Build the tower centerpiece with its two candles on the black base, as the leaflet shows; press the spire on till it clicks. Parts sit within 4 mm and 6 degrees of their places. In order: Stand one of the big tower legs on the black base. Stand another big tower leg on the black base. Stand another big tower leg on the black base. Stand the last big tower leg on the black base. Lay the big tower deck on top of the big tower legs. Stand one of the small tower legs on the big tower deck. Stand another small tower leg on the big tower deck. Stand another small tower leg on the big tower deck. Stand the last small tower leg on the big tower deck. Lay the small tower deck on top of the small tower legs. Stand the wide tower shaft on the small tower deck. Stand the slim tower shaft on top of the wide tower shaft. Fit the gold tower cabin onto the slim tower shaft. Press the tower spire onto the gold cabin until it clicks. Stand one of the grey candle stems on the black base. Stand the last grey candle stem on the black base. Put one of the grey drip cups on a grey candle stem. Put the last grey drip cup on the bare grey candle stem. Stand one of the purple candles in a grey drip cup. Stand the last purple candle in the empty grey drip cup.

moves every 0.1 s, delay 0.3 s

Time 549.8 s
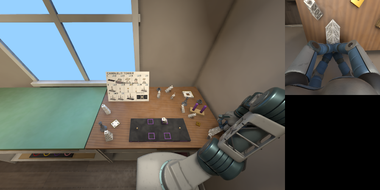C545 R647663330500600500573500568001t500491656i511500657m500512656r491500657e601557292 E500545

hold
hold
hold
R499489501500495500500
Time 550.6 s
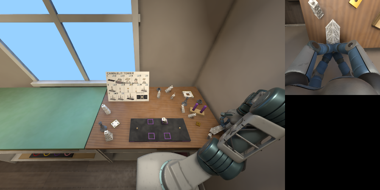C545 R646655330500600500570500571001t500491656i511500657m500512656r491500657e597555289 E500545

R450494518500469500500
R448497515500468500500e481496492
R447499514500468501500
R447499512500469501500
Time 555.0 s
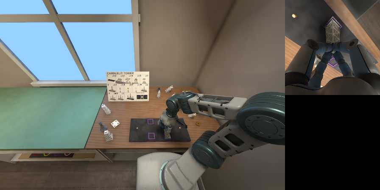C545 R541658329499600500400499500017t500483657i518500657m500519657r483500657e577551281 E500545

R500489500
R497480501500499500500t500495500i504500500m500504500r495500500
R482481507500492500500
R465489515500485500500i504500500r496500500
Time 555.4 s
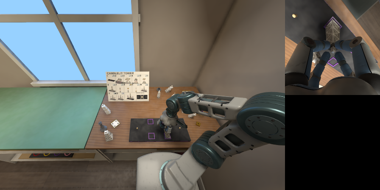C545 R542656328499600500400499500022t500480658i521500657m500521658r479500657e578551280 E500545

R453496520500481500500
R449499521500479500500
R448500521501478500500
R448500522501478501500
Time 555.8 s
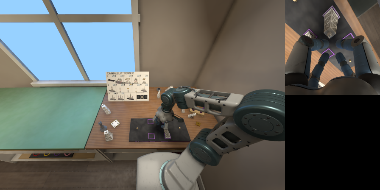C545 R526651335499600500402499478031t500475657i525500657m500525658r474500657e572551287 E500545

R448500521501479501500
R449500521501479501500
R448500521502478501500e463511525
R448500521502478500500
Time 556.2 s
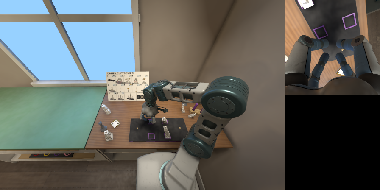C545 R504651344499600500415499448032t500475657i525500657m500525658r474500657e556552302 E500545

R450500521501479500500
R448500522501479501500
R448500522501479501500
R449499521502478501500
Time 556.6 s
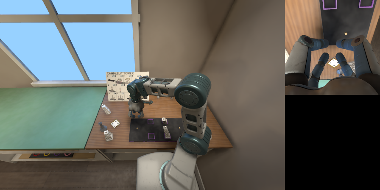C545 R484651352499600501433500426032t500475657i525500657m500525658r474500657e538557313 E500545

R449500521502478501500
R449501521502479500500
R448500522502479500500
R448500522502479501500
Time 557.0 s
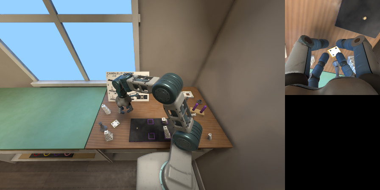C545 R462651361498600501460500408032t500475657i525500657m500525658r474500657e520564322 E500545

R448500522501479501500
R449500522501479500500
R449501521502479500500
R451502520502479500500
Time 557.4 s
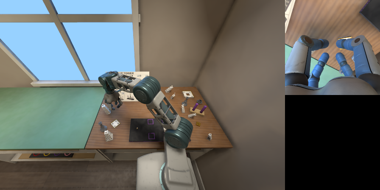C545 R437651372498600501495501400032t500475657i525500657m500525658r474500657e500575330 E500545

R458503518502482500500
R465505515502486501500
R477508509501490501500
R489511505501494501500
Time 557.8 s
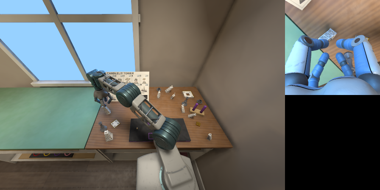C545 R417652380498600502524503403032t500475657i525500657m500525658r474500657e478589334 E500545

R496508503
R499502502501499500500
hold
hold
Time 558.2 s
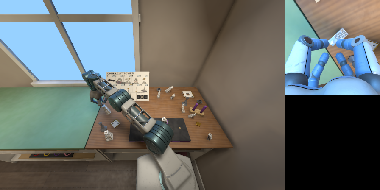C545 R413656382497600503531504405032t500475657i525500657m500525658r474500657e471597335 E500545

hold
hold
hold
R500505499
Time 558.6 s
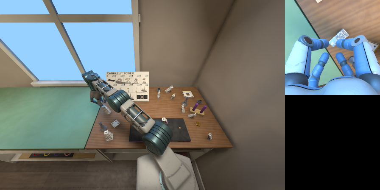C545 R412655382497600503532504405032t500475657i525500657m500525658r474500657e469597334 E500545

R501511499500501500500
R501515500
R500515501
R499513501e501508502
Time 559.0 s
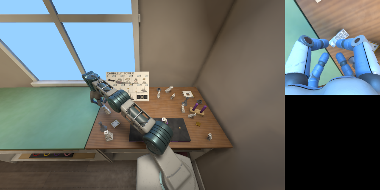C545 R413659382497600503531504405032t500475657i525500657m500525658r474500657e470597334 E500545

R499510500e501507502
R500505500
hold
hold
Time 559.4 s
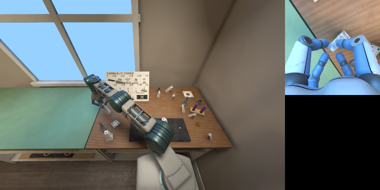C545 R412664382497600503531504405032t500475657i525500657m500525658r474500657e471600335 E500545

Rt500505500i495500500m500495500r505500500
hold
Rt500505500m500495500r505500500
Rt500505500i495500500m500495500r505500500
Rt500505500i495500500m500495500r505500500
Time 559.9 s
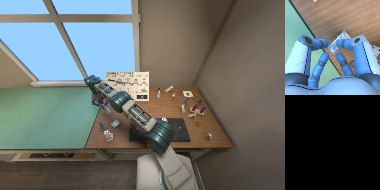C545 R412664382497600503531504405027t500477657i523500657m500523658r476500657e471600335 E500545

Rt500505500i495500500m500495500r505500500
Rt500505500i495500500m500495500r505500500
Rt500505500i495500500m500495500r505500500
Rt500505500i495500500m500495500r505500500
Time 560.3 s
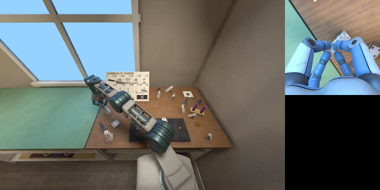C545 R412664382497600503531504405014t500484658i517500657m500517658r483500657e471600335 E500545

Rt500505500i495500500m500494500r505500500
Rt500500499i500500499m500499500r505500500
Rt500508495i489500494m500488493r511500494
Rt500522486i468500478m500468477r530500478
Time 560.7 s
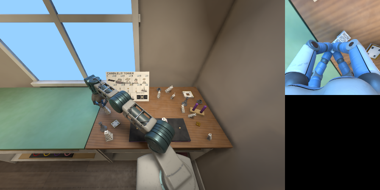C545 R412664382497600503531504405006t500488658i513500658m500513659r487500658e471600335 E500545

Rt500528481i461500469m500460467r538500468
Ri462500470m500461468r536500470
R500497500t500526482m500462469
R500492500
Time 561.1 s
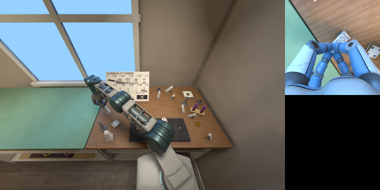C545 R412664382497600503531504405003t500490657i512500657m500511657r490500657e471600335 E500545

R500487500
R500485500
R501489500t500527481i461500468m500460467r538500468
Rt500530478i457500462m500456461r541500462
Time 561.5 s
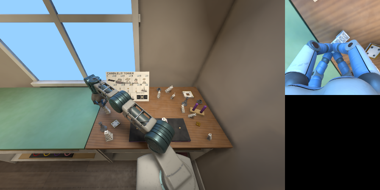C545 R412662382497600503531504405002t500490657i511500657m500511657r490500657e471599335 E500545

Rt500533474i454500456m500453455r544500456
Rt500534473i453500453m500452452r546500453
R501499500500501500500
R505492498499507500500
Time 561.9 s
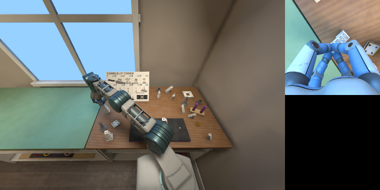C545 R412658382497600503531504405002t500490657i511500657m500511657r490500657e470598334 E500545

R512486496499514500500
R524487493499523501500
R534492489499530501500
R539496488498533501500
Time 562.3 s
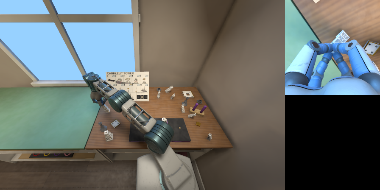C545 R415656381497600503521503402001t500490656i511500657m500511657r491500657e473595335 E500545

R539497487498534500500
R539499487498534500500e539479493
R539499487498534500500
R539499487498534500500
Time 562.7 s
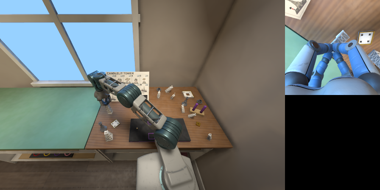C545 R430653376497600503474502403001t500490656i511500657m500511657r491500657e490583333 E500545

R538499487498534500500
R539500487498534500500
R539499488498534500500
R539499488499533500500
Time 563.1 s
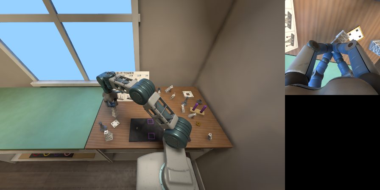C545 R446653371498600502431500428001t500490656i511500657m500511657r491500657e506573329 E500545

R538500487499533500500
R539500487498534500500
R539499488498534500500
R538499488499534500500
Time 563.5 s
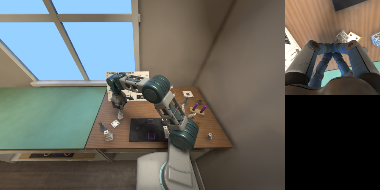C545 R461653366498600502407499464001t500490656i511500657m500511657r491500657e520566323 E500545

R538499487499534499500
R539500487499534499500
R539500487499534500500
R538499487499534500500e529493485
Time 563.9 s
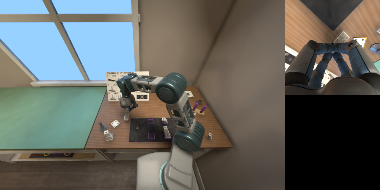C545 R478653361499600502401499514001t500490656i511500657m500511657r491500657e533560318 E500545

R538499487498533500500e529494485
R539500488499533500500e528494484
R538500488499534499500
R538499487499534499500t501533474m501452451
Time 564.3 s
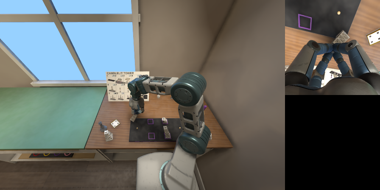C545 R494653355500600501421499561001t500490656i511500657m500511657r491500657e546557311 E500545

R538500487499533500500
R537501488499532500500
R533501490499529499500
R523504493500521499500t501533474m501452452
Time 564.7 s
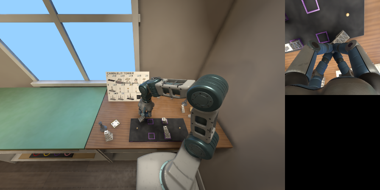C545 R511653349500600500460500591001t500490656i511500657m500511657r491500657e557554303 E500545

R513507496500513499500t501533474m501452452
R506506498t501533474m501452451
Rt501533474m501452451
R500500500500500500500t501533474m501452451
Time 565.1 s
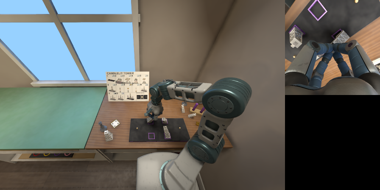C545 R523655346501600500496500600001t500490656i511500657m500511657r491500657e563553298 E500545

Rt501533474m501452451
R500500500t501533474m501452451
R500501499500501501500t501533474m501452451
R501502499t501533474m501452451
R501502500t501533474m502452451
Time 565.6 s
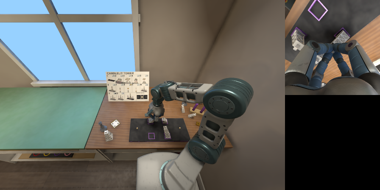C545 R524656345501600500499500600001t500490656i511500657m500511657r491500657e563553298 E500545

R500503500t501533474m502452451
R500504500t501533474m502452451
R500504500t501533474m502452451
R500504500t501533474m502452451
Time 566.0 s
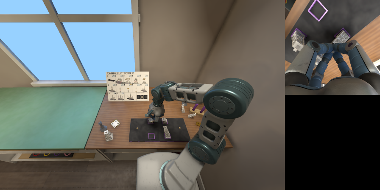C545 R524657345500600500500500600001t500490656i511500657m500511657r491500657e563553298 E500545

Rt501533474m502452451
R500501500t501533474m502452451
Rt501533474m502452451
Rt501533474m502452451
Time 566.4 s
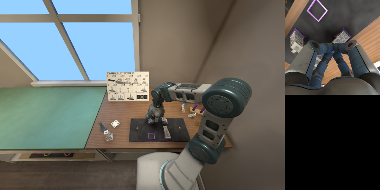C545 R524658345500600500500500600001t500490656i511500657m500511657r491500657e562553299 E500545

Rt501533474m502452451
Rt501526482i461500467m502460466r538500467
Rt500509495i485500491m501484491r515500491
Rt500499500i501500500m500501500r499500500
Rt500497500i503500500m500503500r497500500
Rt500495500i505500500m500505500r495500500
Rt500491500i508500500m500508500r491500500
Rt500492500i508500500m500507500
Rt500495500i504500500m500504500
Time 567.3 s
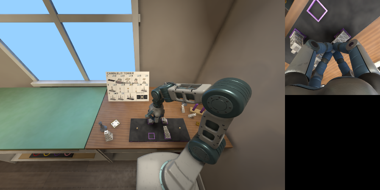C545 R524658345500600500500500600009t500487657i515500657m500514658r487500657e562553299 E500545

R500498500r498500500
R500489500
R502480503t500495501i504500500m500505500r495500500
R509481517501499500500
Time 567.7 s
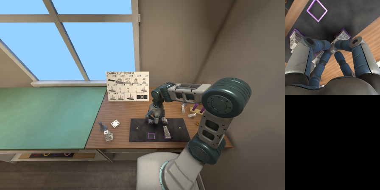C545 R524658345500600500500500600022t500479657i521500657m500520658r479500657e562553299 E500545

R518488532502498499500i504500500
R524495543502496499500t500499500
R525498547503496499500
R526500548503496499500
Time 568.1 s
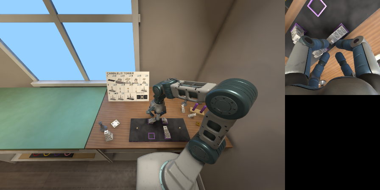C545 R529651354501600502497498600032t500474658i525500657m500525658r475500657e564553299 E500545

R527501549503496499500
R527501549504496499500
R527500549504496499500
R526500549504496499500e503515528
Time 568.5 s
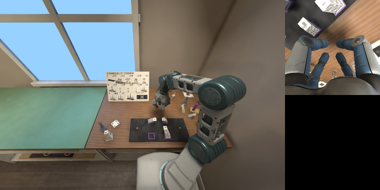C545 R541651375501600505491495599032t500474658i525500657m500525658r475500657e563555309 E500545

R526500549504496499500
R527500548504496499500
R526500549504496499500
R525501549504496499500
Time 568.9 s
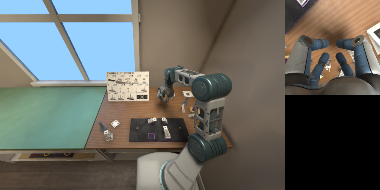C545 R551651394502600509486492599032t500474658i525500657m500525658r475500657e564561321 E500545

R526501549504496499500
R526500549504496498500
R526500550504496498500
R524501549504496498500
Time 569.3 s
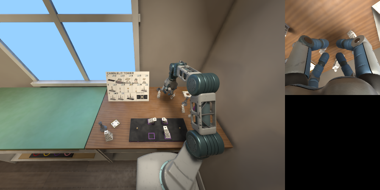C545 R564651417502599514479487597032t500474658i525500657m500525658r475500657e566569336 E500545

R524502547504496499500
R521503541503496499500
R517505534503497499500
R509509522
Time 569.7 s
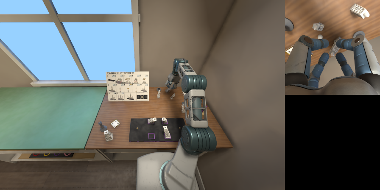C545 R574651435503598517474484595032t500474658i525500657m500525658r475500657e567583352 E500545

R504512511502499499500
R502508505
hold
hold
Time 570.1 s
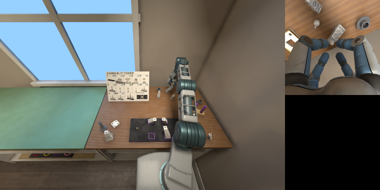C545 R579655445503598520470482594032t500474658i525500657m500525658r475500657e566597361 E500545

hold
R501505500
R501511501
R500515502
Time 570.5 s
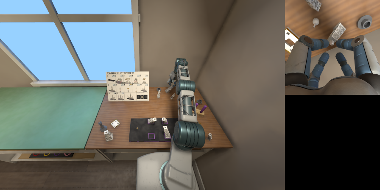C545 R579655445503598521470481594032t500474658i525500657m500525658r475500657e566597361 E500545

R499515502
R499513501
R500510501
hold
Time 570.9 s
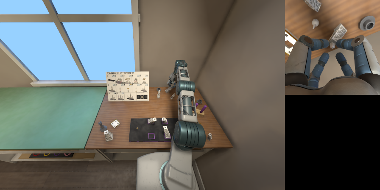C545 R579661446503598520470481594032t500474658i525500657m500525658r475500657e566599361 E500545

hold
R500500500
Rt500506500i496500500m500494500r505500500
hold
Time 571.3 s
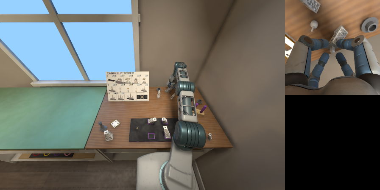C545 R579664446503598521470481594032t500474658i525500657m500525658r475500657e566600361 E500545

Rt500506500i496500500r505500500
Rt500506500i495500500m500494500r505500500
Rt500506500m500494500r505500500
Rt500506500i495500500m500494500r505500500
Rt500506500i495500500m500494500r505500500
